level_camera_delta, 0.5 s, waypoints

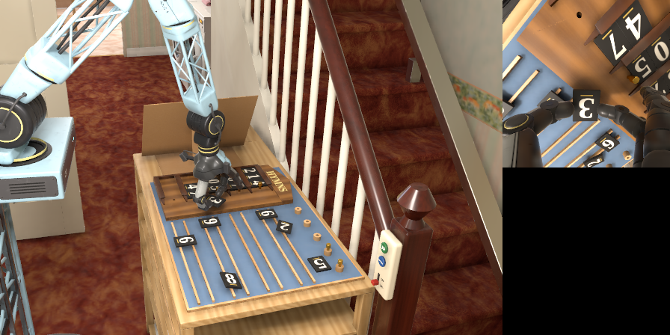R -87 876 1460, 8 99 10, 49 -13 86, 36, tips 0 -31 158, 30 101 174, 0 28 161, -30 104 172. Camera 936, 1 46 89, 100 -3 0

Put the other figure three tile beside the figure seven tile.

R456508528504409501486t500504498i500500501m500493497r500496502
